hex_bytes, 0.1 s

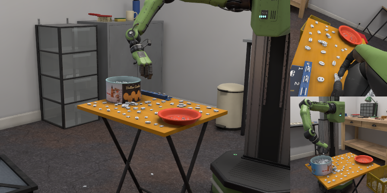R 11 349 1744, 8 100 3, 37 0 -93, 4, tips 18 33 107, 19 59 108, 7 45 65, -10 43 57. Base. Camera 444, 0 24 97, 100 -1 0

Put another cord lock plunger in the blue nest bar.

800800800800800800FFF8008008008008008008008008008008008008008007CC
